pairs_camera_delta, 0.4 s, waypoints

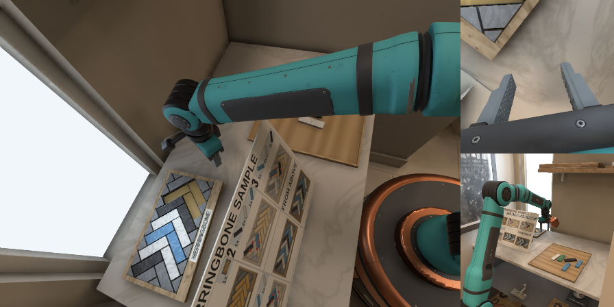R -57 6 662, 14 47 87, -62 -64 45, 56. Base. Camera 649, -14 -46 -88

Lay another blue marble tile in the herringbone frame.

position x=+114 y=-84 z=+30 rotation rx=-0.6 ry=-3.9 rz=-8.0 grip=+7 | base forward=+0 left=+0 turn_left=+0.0
